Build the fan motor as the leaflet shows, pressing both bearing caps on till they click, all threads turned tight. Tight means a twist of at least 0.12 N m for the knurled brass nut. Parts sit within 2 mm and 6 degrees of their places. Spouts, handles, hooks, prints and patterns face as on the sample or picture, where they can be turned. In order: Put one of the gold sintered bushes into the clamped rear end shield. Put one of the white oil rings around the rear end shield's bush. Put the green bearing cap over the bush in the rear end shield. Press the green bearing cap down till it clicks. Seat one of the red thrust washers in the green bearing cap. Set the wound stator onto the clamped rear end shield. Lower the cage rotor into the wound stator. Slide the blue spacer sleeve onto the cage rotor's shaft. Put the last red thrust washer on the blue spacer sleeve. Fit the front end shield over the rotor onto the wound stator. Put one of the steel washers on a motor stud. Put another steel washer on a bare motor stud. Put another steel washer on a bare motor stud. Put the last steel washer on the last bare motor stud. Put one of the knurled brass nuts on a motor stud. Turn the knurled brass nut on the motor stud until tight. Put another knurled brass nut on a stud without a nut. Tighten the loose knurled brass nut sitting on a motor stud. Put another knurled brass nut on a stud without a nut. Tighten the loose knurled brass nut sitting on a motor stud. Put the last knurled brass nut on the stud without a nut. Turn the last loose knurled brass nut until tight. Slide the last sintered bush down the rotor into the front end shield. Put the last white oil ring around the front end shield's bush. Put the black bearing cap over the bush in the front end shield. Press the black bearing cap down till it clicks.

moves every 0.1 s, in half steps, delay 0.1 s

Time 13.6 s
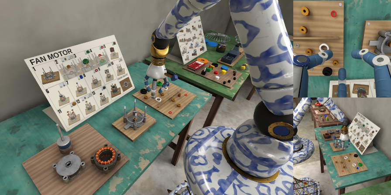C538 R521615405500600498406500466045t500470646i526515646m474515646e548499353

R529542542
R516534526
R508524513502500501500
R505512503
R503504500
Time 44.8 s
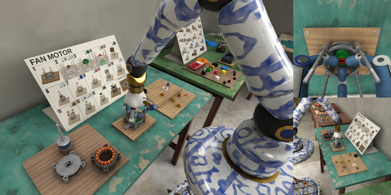C538 R498627371501600499406501466018t500483632i514509632m486508632e536500337

hold
hold
Rm499500501
Ri501500500
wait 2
R500484500t500494501i505503501m494503501
R500464500t500488501i510506501m487507501
R500442500t500485503i514508504m485509504
R498428499t500486508i516509510m485509510e531470473
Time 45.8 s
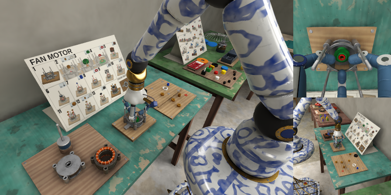C538 R498619371501600499406500466041t500471633i524514634m475514634e539497335

R494430488500498500500t500483513i513508511m486508512
R488438472t500482511i516509510m485509510
R477452450498498499500t500483505i516509505m485509505
R466468423500496497500t500483500i513507502m489506501
R457486411501494498500t500491499
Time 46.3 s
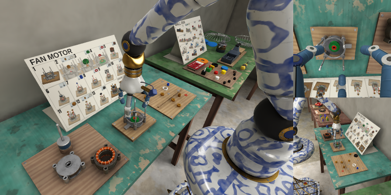C538 R493605360501600499407501464093t500446647i547527647m452528647e546491326

R453500406500494500500t500496500i503502500
R453512403499494502500m499501500
R453520406
R458528414499496502500
R460532421499494502500e469522464
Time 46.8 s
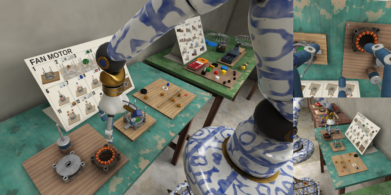C538 R481608335501600499409501459101t500442647i550529647m450529646e541494317

R470534435
R476532451
R486528471499498502500
R493522485
R499512494
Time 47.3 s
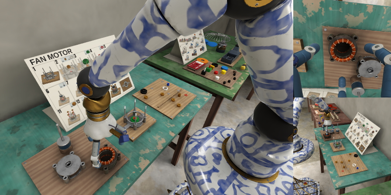C538 R475617324501600499410500457101t500442647i550529647m450529646e534499311

hold
hold
hold
R500520500
R503540500
R502540501
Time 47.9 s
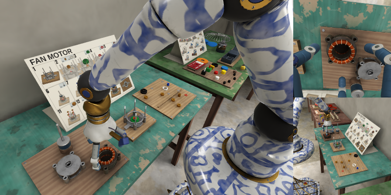C538 R475619323500600499410500457101t500442647i550529647m450529646e533500311

R502530501
R500522500
R500514500
R500508500
hold
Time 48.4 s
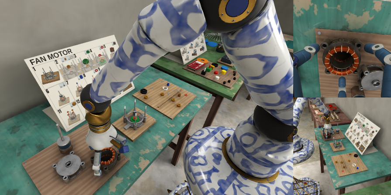C538 R476627323500600499410500457101t500442647i550529647m450529646e529503312

hold
hold
Rt500506500i496498500m505497500
hold
Ri496498500
Ri496498500m505497500
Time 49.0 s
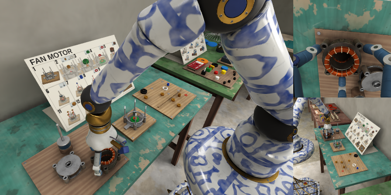C538 R476627323500600499410500457091t500447647i547527647m454527646e529503312

Ri496497500
Rt500501500i496497500m504497500
Rt500504500i496497500m504497500
Rt500505500i496498500m504497500
Rt500505500i495498500m504498499
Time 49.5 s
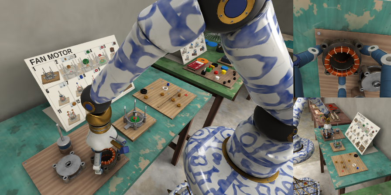C538 R476627323500600499410500457080t500451647i542524647m460523646e529503312

Rt500505500i495498499m504498497
Rt500499500i500501500m505497495
Rt500499500i501500500m505497494
Rm504498494
Rt500506500i494496500m505497500
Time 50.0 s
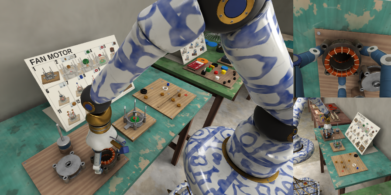C538 R476627323500600499410500457075t500451647i541524647m466519640e529504312

Rt500517497i480488495m516491497
Rt500526493i468482489m526485491
Rt500528492i466480487m529483487
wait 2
R500482500
R502462504
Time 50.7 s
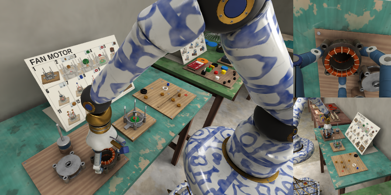C538 R476627323501600499410500457069t500454646i539523646m468519641e530503312

R509442519
R518428534501502498500
R526426557501504498500
R534430573500504500500
R537438582500504500500
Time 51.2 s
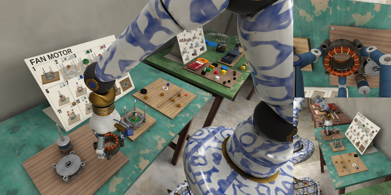C538 R479613331501600500409500458069t500454646i539523646m468519641e538496315

R540446586500506500500
R540454589500506500500e530482523
R542460590500506500500
R543468589501504498500
R541478585501504498500
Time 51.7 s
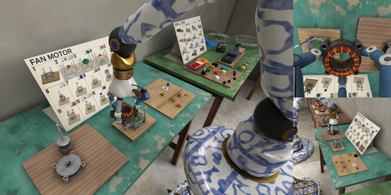C538 R490599356500600499407499463069t500454646i539523646m468519641e549489324

R533494572501504498500
R524508553500504500500
R514516532t500527493i466481487m528482486
R507516515
R502508504
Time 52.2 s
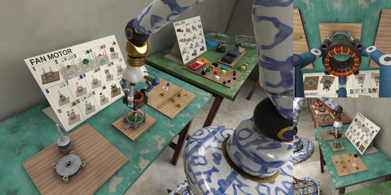C538 R497600371500600499406499466069t500454646i539523646m468519641e549490330

hold
hold
R501508498
R501518498500498500500
R500518500
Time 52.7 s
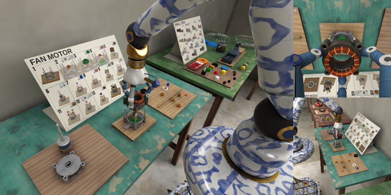C538 R497603372500600499406499466069t500454646i538523646m468519641e547491331

R500514500
R500516500
R500518500
R501510498
hold
